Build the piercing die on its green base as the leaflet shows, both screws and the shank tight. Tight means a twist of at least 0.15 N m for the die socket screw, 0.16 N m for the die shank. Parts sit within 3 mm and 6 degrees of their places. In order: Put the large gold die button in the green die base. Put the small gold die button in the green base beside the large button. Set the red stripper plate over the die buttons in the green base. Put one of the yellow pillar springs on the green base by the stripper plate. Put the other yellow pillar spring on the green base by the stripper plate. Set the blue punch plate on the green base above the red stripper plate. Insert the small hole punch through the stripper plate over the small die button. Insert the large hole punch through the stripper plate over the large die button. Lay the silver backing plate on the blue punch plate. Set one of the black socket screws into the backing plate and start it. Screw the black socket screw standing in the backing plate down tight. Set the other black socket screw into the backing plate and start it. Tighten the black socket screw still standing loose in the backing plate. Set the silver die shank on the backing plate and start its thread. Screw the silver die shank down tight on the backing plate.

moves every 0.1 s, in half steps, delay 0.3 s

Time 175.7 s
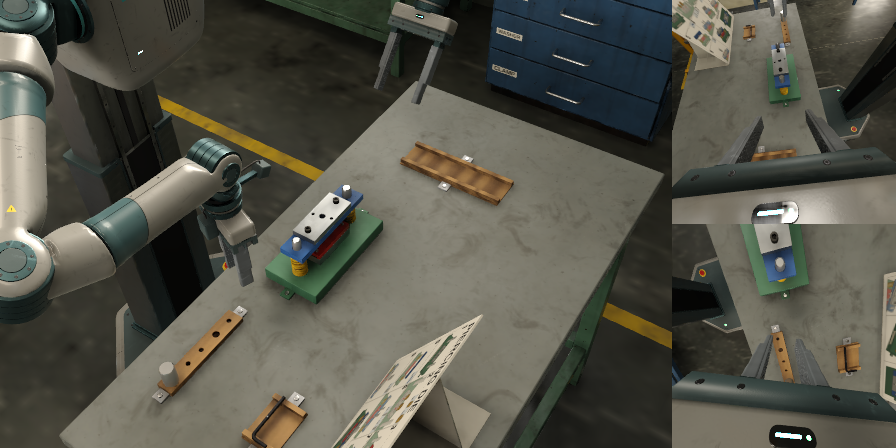C548 R443769464501600500568500426044e380689404 L520747562463577447418500558079e517671675

R436514434500384500500
R437516436500384500500
R437518436500384500503
R439522435500384500500
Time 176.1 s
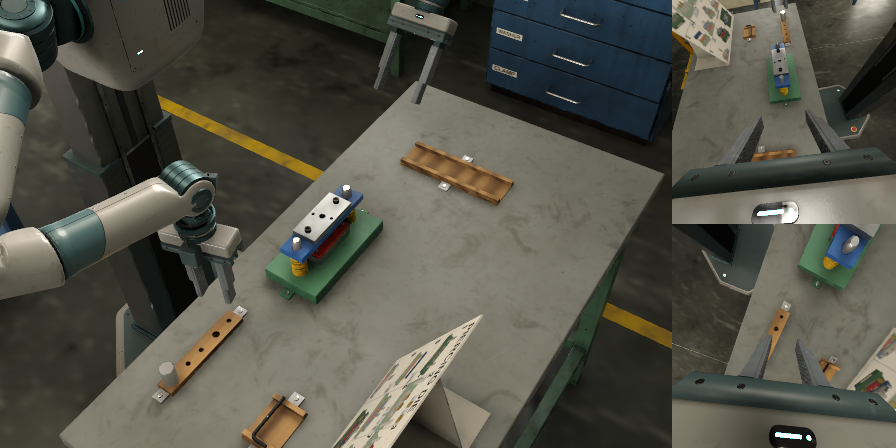C548 R433772453500600500598500483044e366683402 L520747562463577447418500558079e518671675

R439526435498384501500
R439532435498386501500e433478507
R440538441500390500500e442482509
R450544449500406500500
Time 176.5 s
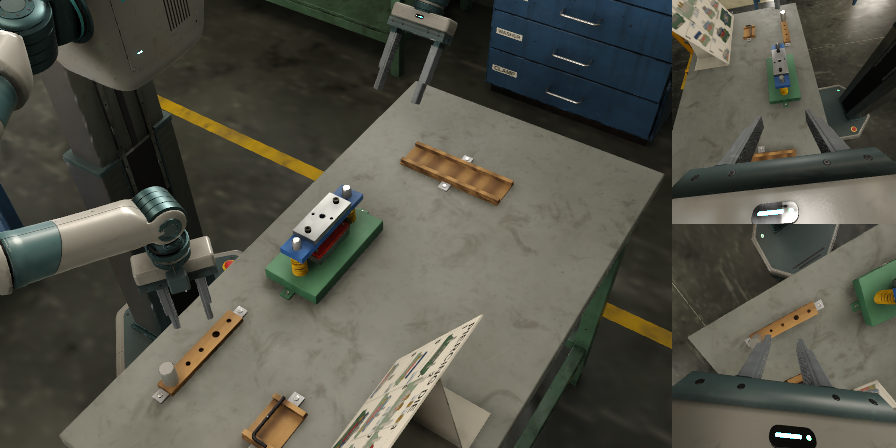C548 R423775443500600501589500546047e351679403 L520747562463577447418500558079e518671675

R461548461499426498500
R474544474499454498500
R485536488
hold
